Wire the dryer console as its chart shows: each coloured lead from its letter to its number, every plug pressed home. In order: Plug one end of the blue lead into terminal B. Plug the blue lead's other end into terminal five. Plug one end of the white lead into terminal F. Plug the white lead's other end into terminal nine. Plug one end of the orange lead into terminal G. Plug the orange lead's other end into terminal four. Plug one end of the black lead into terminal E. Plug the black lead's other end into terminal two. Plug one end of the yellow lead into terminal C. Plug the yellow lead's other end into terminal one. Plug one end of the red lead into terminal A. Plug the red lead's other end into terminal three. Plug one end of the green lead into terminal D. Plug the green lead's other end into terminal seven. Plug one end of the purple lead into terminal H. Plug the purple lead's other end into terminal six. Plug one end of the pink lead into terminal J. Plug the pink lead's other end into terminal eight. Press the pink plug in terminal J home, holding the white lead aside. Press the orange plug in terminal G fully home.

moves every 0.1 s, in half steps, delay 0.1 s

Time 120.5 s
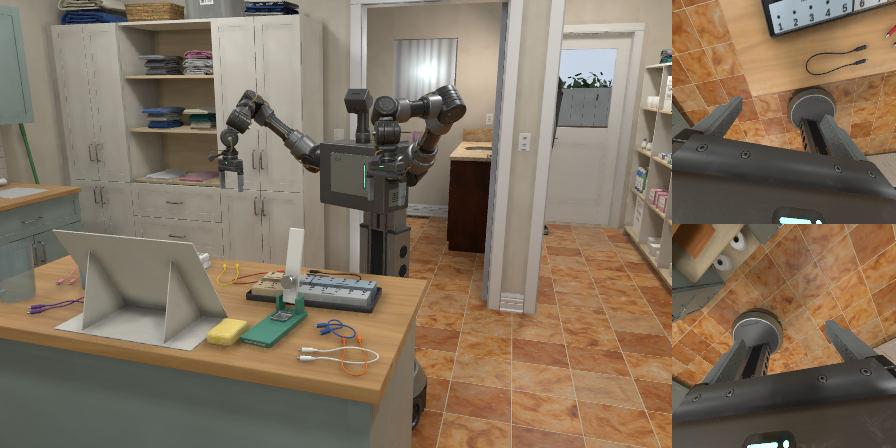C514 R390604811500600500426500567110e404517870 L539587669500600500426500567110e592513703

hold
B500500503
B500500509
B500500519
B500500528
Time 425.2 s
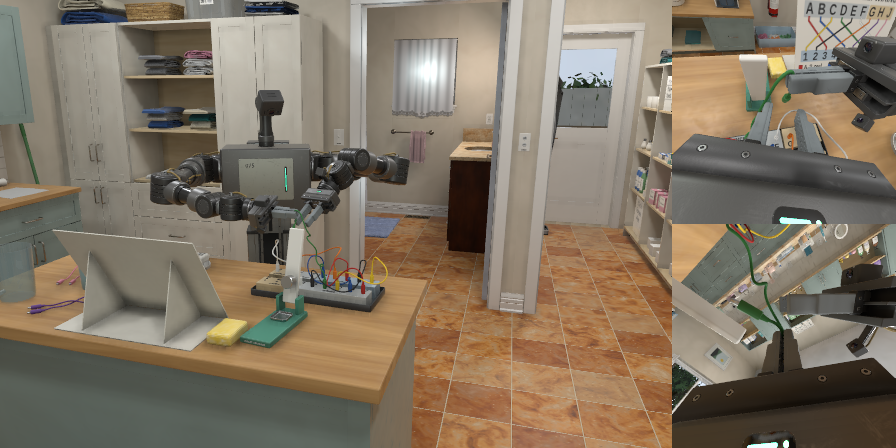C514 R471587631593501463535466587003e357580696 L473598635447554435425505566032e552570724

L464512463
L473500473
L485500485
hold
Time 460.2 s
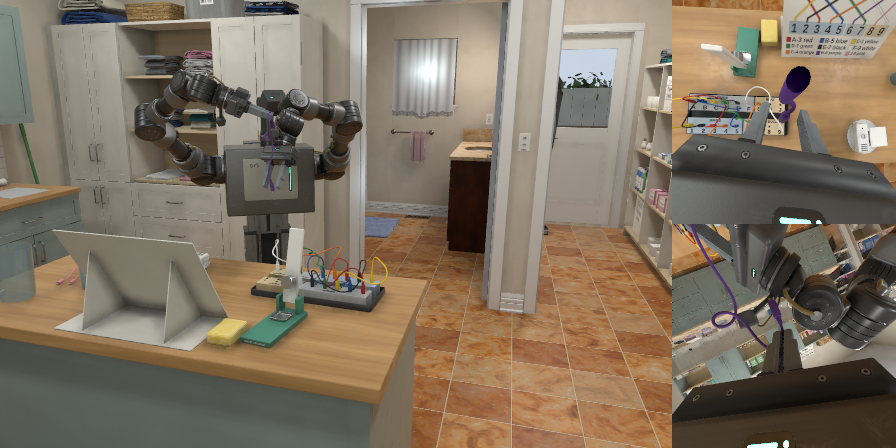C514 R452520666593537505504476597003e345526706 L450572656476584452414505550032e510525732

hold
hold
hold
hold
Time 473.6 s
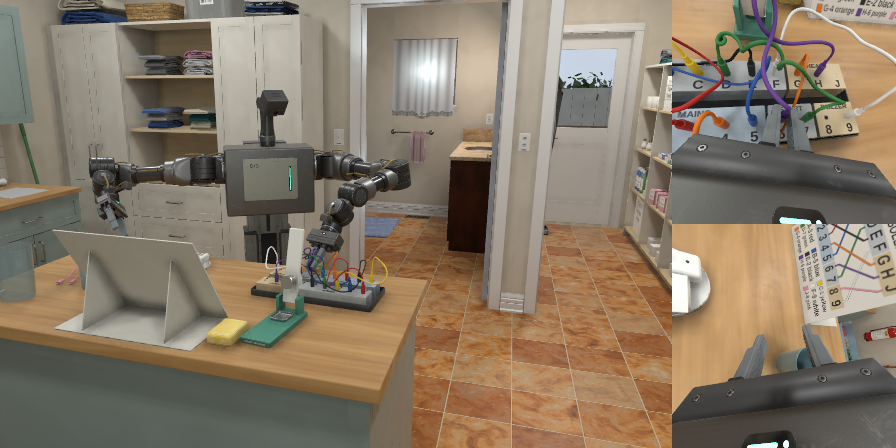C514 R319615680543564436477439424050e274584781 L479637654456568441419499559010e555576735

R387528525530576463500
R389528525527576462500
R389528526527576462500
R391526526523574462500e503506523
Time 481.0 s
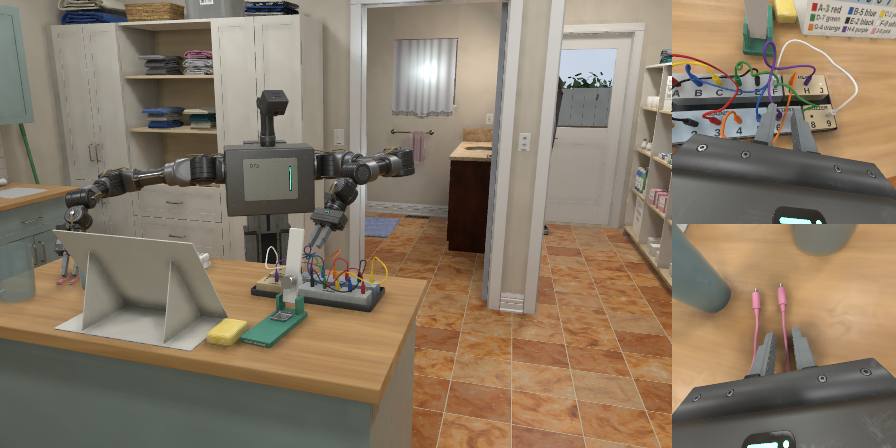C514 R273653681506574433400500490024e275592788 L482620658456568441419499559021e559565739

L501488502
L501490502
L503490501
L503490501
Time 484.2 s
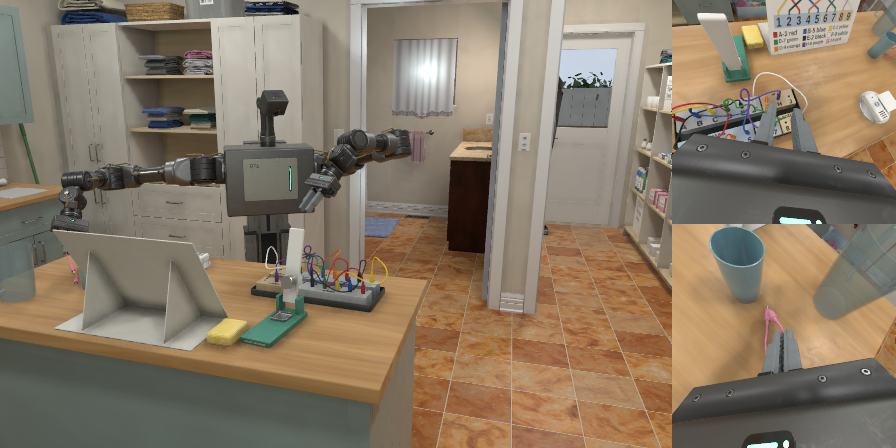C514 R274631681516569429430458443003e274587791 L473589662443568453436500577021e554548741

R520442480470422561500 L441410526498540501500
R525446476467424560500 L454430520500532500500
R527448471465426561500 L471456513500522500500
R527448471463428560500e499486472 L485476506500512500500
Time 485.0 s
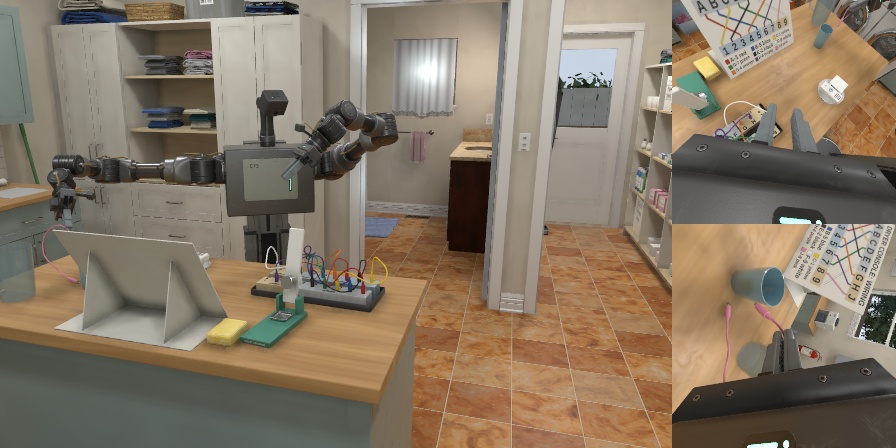C514 R284608671539557428555423469003e274579781 L459568668431567474465500594021e543535738

R527450473451434558500
R526452474450438555500
R523458479455448546500
R519464483462458538500
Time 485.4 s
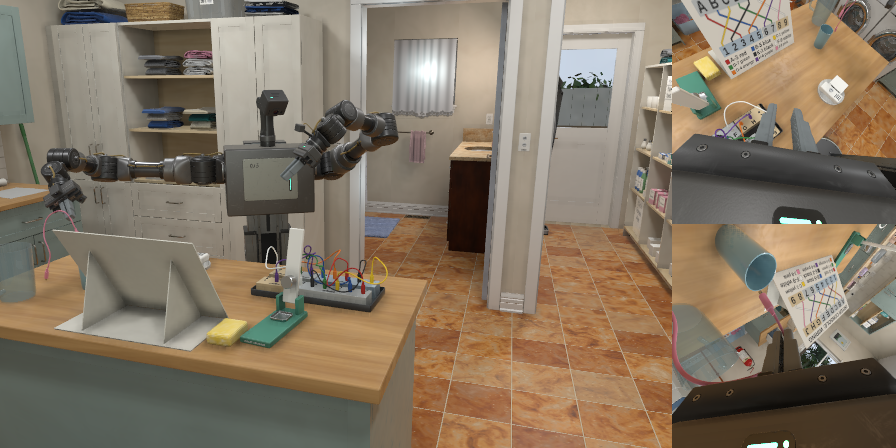C514 R289597665551550430584452527003e274575774 L458568668431567474465500594021e543535738

R512476488474472525500
R507488495486486513500
R504496498
hold
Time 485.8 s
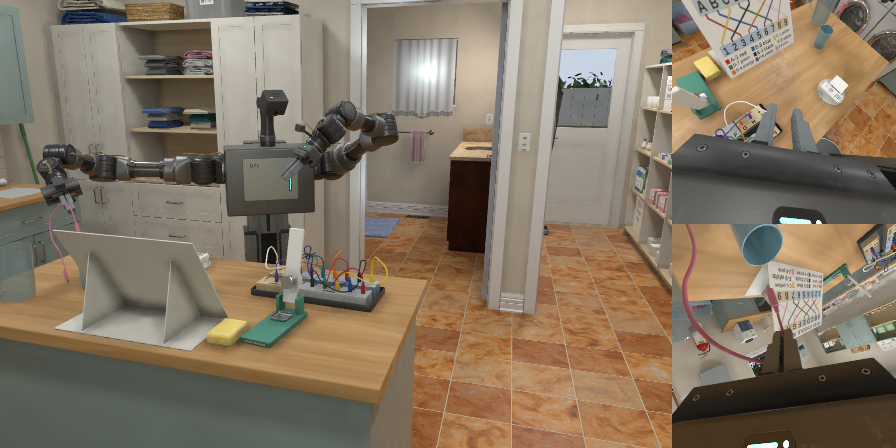C514 R292592663557547432582476552003e275574769 L458568668431567474465500594021e543535738

R500498500500500500500
hold
hold
hold
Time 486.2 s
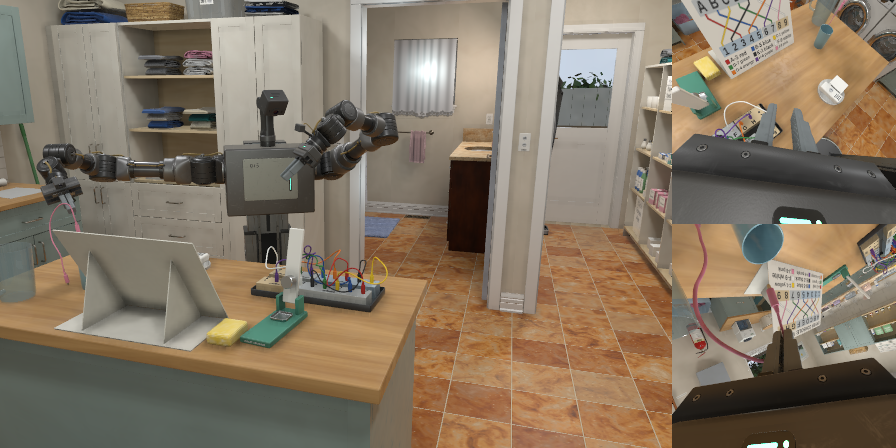C514 R292592663557547432582477553003e275574769 L458568668431567474465500594021e543535738

hold
hold
hold
hold
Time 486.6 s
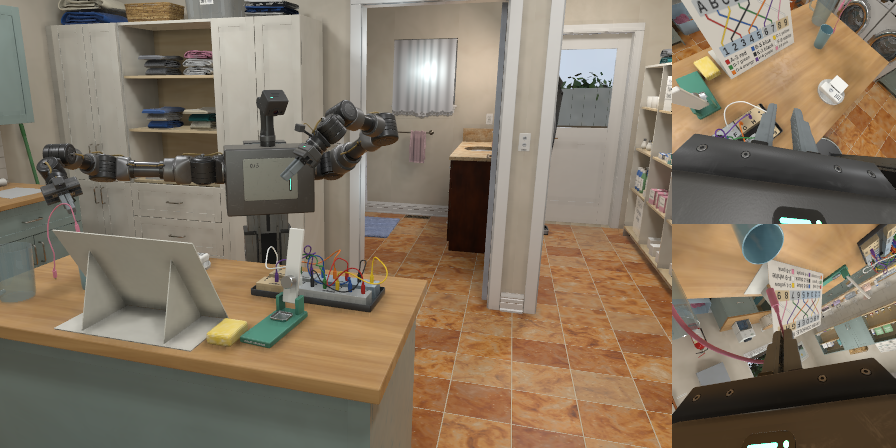C514 R292592662557547432582477553003e275574769 L458568668431567474465500594021e543535738

hold
hold
hold
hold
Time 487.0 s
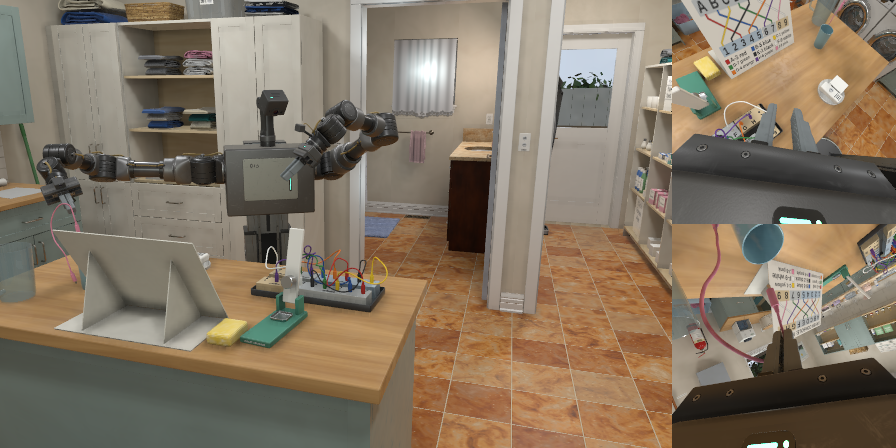C514 R292592662557547432582477553003e275574769 L458568668431567474465500594021e543535738

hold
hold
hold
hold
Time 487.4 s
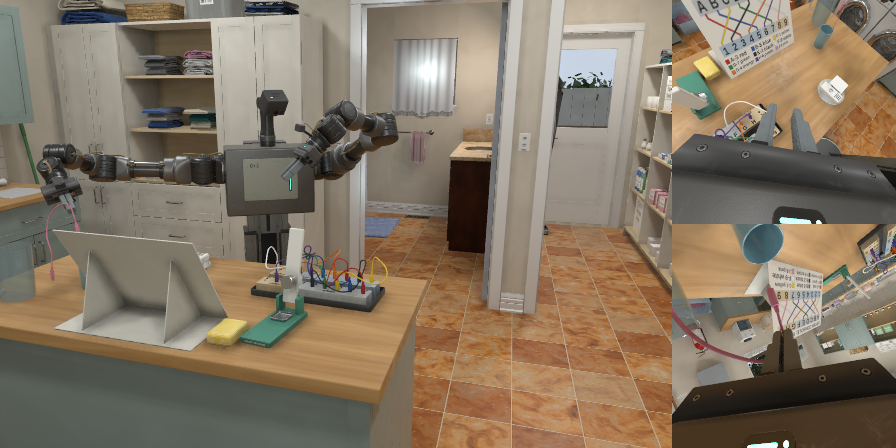C514 R292592662557547432582477553003e275574769 L458568668431567474465500594021e543535738

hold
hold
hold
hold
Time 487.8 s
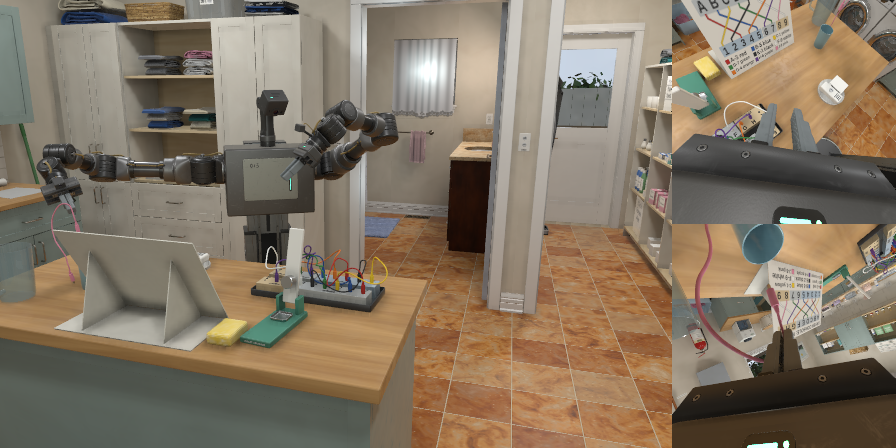C514 R292592662557547432582477553003e275574769 L458568668431567474465500594021e543535738

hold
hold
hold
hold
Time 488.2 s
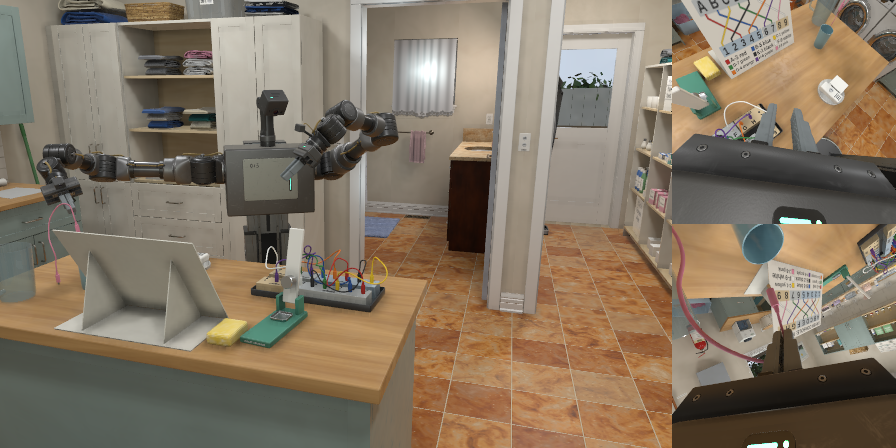C514 R292592662557547432582477553003e275574769 L458568668431567474465500594021e543535738

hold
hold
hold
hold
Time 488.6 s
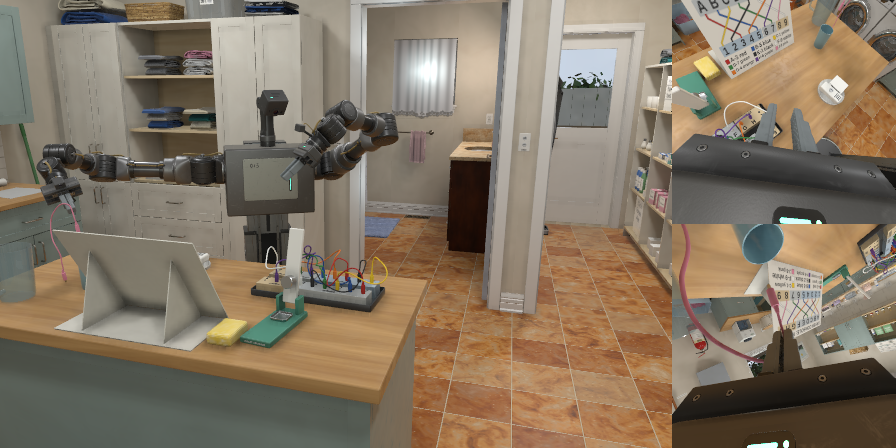C514 R292592662557547432582477553003e275574769 L458568668431567474465500594021e543535738

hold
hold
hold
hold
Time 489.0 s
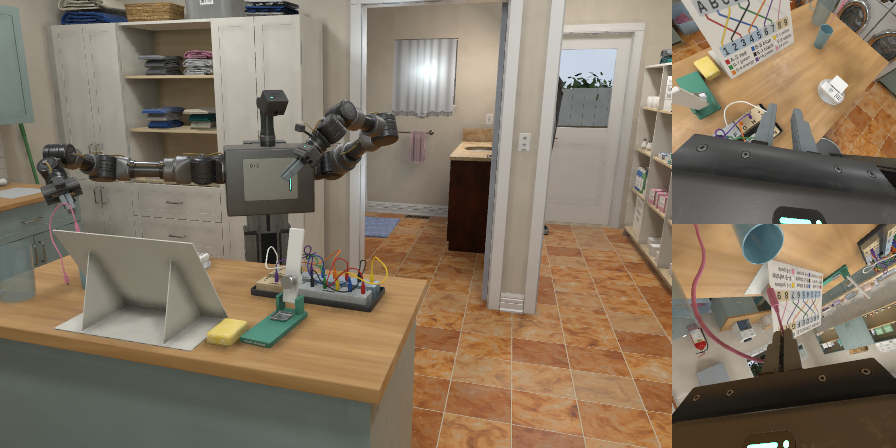C514 R292592662557547432582477553003e275574769 L458568668431567474465500594021e543535738

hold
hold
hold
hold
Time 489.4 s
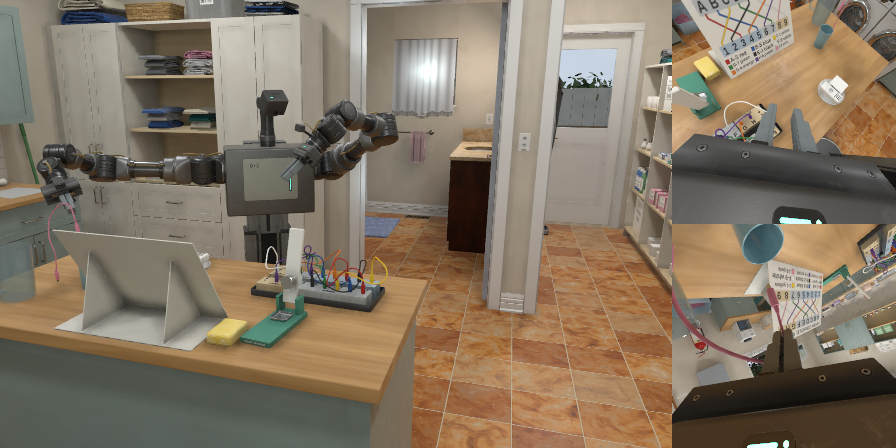C514 R292592662557547432582477553003e275574769 L458568668431567474465500594021e543535738

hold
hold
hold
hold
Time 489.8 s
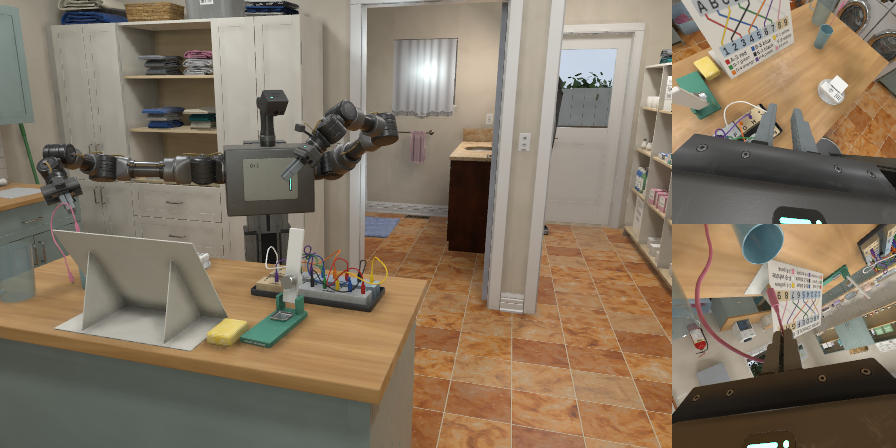C514 R292592662557547432582477553003e275574769 L458568668431567474465500594021e543535738

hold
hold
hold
L500500500500500500532
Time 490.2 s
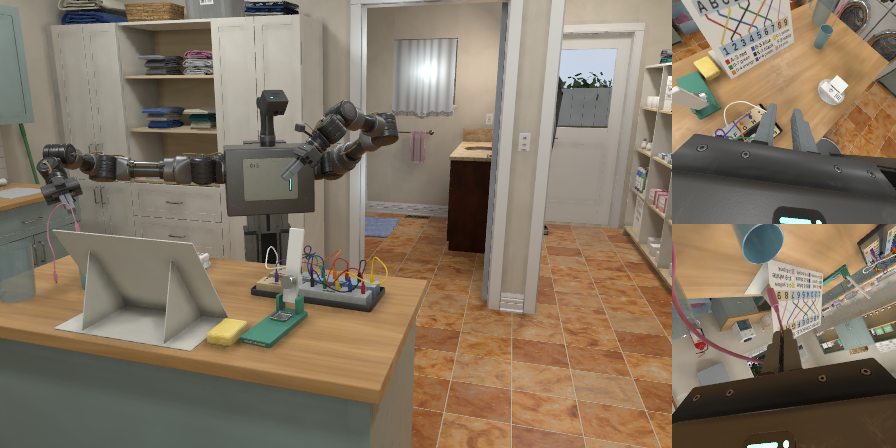C514 R292592662557547432582477553003e275574769 L458568668431567474465500594021e543535738

R500498500
R500494500 L501500502499500503500
R501488502
R501482502
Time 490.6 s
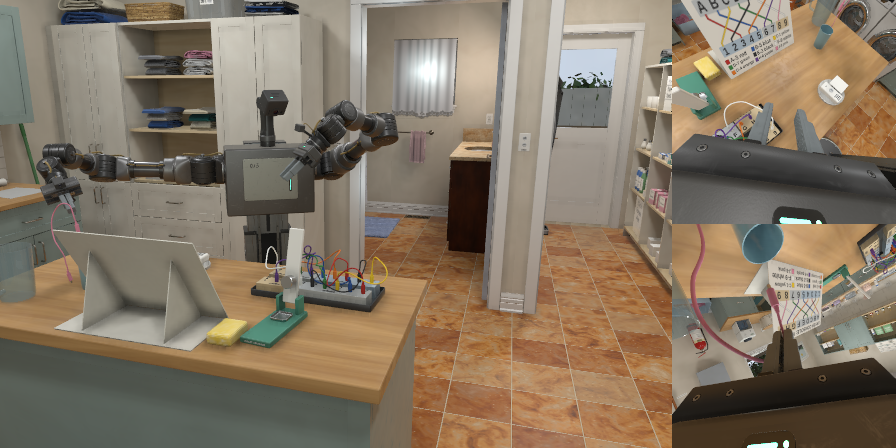C514 R292591662557547432582477553003e275574768 L458568668430567474465500594038e543536738

R501476502
R500470500
R502464499
R504458498
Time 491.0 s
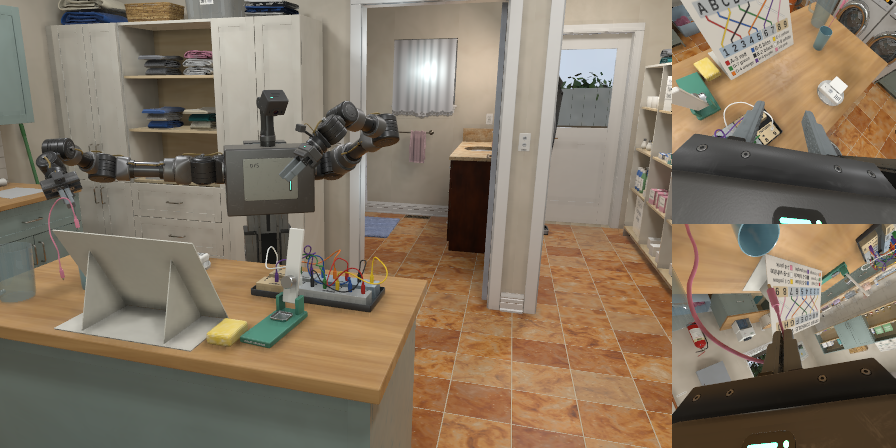C514 R292587663557547432582477552003e275574766 L458568668430566474465500594053e544536739

R512456497497500499500
R522452495497498497500
R535454491493500494500
R548456486490500491500
